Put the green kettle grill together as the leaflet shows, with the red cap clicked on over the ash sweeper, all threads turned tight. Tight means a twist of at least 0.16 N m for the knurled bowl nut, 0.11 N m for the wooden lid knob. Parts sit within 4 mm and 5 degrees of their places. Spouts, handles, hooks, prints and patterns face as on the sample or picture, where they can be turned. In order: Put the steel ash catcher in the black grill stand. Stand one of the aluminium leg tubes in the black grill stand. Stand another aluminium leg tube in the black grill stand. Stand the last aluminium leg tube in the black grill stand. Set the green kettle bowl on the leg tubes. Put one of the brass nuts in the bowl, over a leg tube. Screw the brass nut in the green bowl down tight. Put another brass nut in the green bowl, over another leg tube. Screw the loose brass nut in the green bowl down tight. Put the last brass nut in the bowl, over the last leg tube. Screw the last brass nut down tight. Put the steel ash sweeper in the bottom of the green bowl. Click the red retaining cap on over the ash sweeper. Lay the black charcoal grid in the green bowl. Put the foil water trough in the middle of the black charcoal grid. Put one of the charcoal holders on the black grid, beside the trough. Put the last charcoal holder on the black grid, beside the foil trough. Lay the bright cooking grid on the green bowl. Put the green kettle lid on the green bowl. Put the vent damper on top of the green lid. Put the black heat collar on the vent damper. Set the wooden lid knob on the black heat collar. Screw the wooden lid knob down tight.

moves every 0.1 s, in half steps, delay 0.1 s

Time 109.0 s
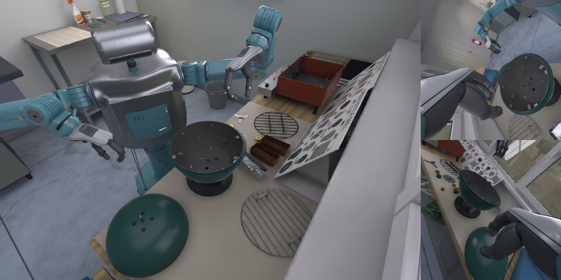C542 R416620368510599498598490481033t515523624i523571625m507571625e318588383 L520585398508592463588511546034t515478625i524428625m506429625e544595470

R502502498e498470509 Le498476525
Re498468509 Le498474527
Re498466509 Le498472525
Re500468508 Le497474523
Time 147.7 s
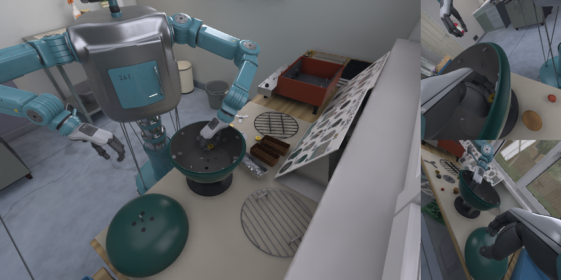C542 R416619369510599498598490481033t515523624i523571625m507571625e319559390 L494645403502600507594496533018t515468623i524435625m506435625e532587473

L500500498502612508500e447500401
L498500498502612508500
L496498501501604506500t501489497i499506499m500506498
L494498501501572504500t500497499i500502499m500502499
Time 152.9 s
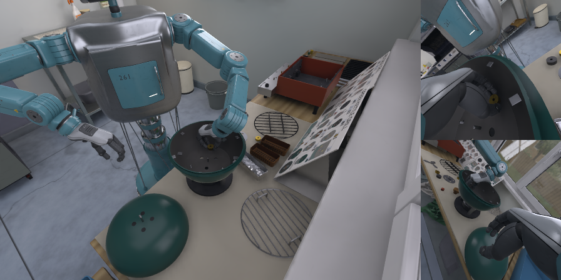C542 R416619368510599498598490481033t515523624i523571625m507571625e319559390 L493645402502600506591501458023t515472624i524435625m506434625e521587454

L504490501499392494500
L502488502499388494500i500497500e559494597
L500492500499388494500m500499500e550488593
L500496500499390494500t500501500e539482583
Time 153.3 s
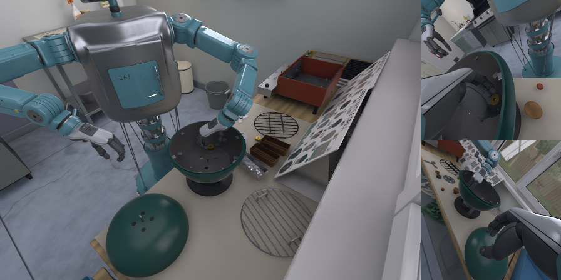C542 R416619369510599498598490481033t515523624i523571625m507571625e319559390 L494643403502600507594495534028t515475624i524431625m506431625e532586473

L498498500497396495500
L498498500497404495500
L496500501499408496500t500501500e506516537
L496500501499406496500e492548527
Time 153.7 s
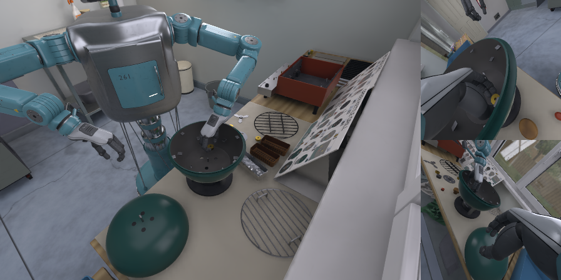C542 R416619369510599498598490481033t515523624i523571625m507571625e319559390 L494643403502600508549493587029t515475624i524431625m506431625e536584484

L498502500499400494500m500499500
L498504498496394493500e477552487
L498508498496390493500t500497500i499504500m500504500
L500510498498388492500i499505500
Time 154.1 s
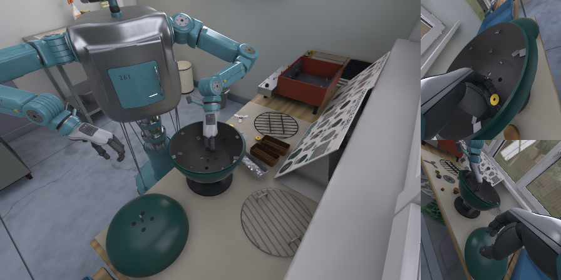C542 R416619369510599498598490481033t515523624i523571625m507571625e319559390 L493644403500600507477493597029t515475624i524431625m506431625e532596482

L502510500498402492500i500505500
L502506500499436494500t500497500i500501500m501504500
L502502500501472496500i500499500m501499500
L502500500502498498500t500501500i500501500m501500500
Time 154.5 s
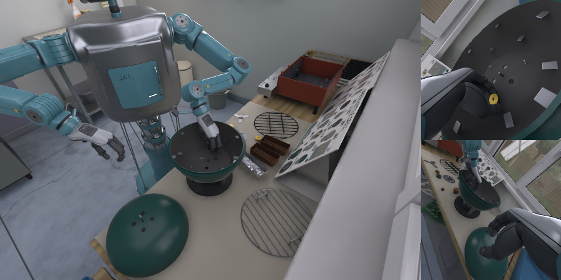C542 R416619368510599498598490481033t515523624i523571625m507571625e319559389 L493645403500600506435496576022t515472624i524435625m506435625e525602475

L500502502502526502500t501495499i499505499m500503499
L499502504503566503500t501488497i499508498m499507498e539466544
L499502506501598506500t502482495i499510497m499509497
L501500506502610508500t501484495i499510497
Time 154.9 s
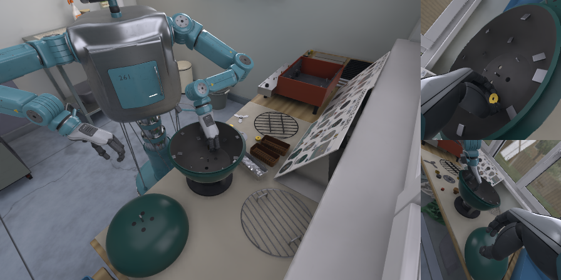C542 R416619368510599498598490481033t515523624i523571625m507571625e319559390 L493645403501600507460494592018t516469624i524436625m506436625e528600478

L501500504502610508500t501484495i498512497m500509497
L500502502502602508500t500486496e526444515
L503502503502594508500t500487496i498511497e519440492
L505500503502588508500t500488496i499509497m499508497
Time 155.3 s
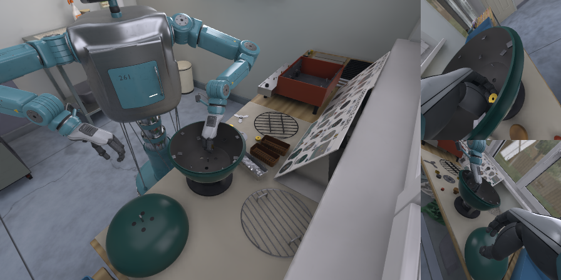C542 R416619368510599498598490481033t515523624i523571625m507571625e319559390 L493645403502600507534493594017t515469624i524437626m507436625e535589485

L504500501502588508500t501489497i499508498m499507498
L504502501501594506500t500491498
L504502499501602506500m500506498
L502502500502608508500t500492498
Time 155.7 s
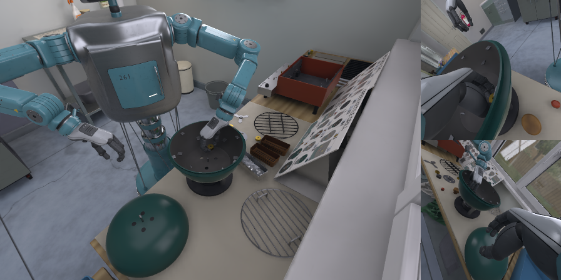C542 R416619369510599498598490481033t515523624i523571625m507571625e319559390 L494645403502600506584495553018t515469624i524436626m506435625e535586479

L502500500502612508500t500493498i499507498m500505498
L502500498502614508500t500494498e444498400
L500500498503612505500t500495498i499506498
L498500500503598505500t500497499i500504499m500503499
